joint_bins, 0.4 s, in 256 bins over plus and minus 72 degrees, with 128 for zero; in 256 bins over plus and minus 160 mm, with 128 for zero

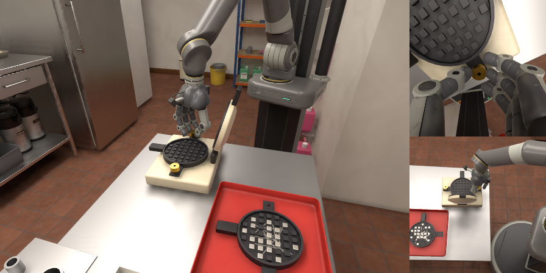R joints 5 22 -6 115 -14 50 77, 529 -104 86, -1 -5 -100, -18 -98 5, 23, tips 0 -22 176, 30 17 177, 0 24 179, -30 18 177. Torso joints 674. Base. Camera 1097 368 497, -69 -51 -51, -60 80 0

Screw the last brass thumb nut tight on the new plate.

117 132 112 124 138 135 200 10 128 127 128 128 129 128 128 130 129 128 128 128 128 128 128 128
